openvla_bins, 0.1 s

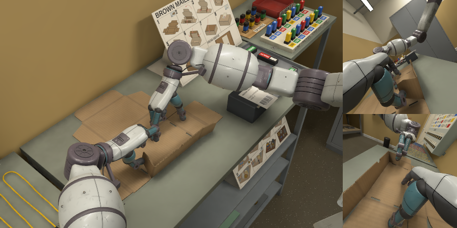R -13 42 1335, 13 82 56, -73 46 -51, 82, tips 22 -13 151, 22 124 154, 8 54 93. L -68 109 1196, 37 32 87, -54 84 -7, 38, tips 22 -18 143, 22 -98 145, 8 -54 93. Base. Camera 952, 0 -74 -68

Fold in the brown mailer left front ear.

128 128 128 128 128 128 143 128 128 128 128 128 128 128 128 128 141 128 127 133 138 132 81 128 128 128 128 128 128 128 128 128 128 128 128
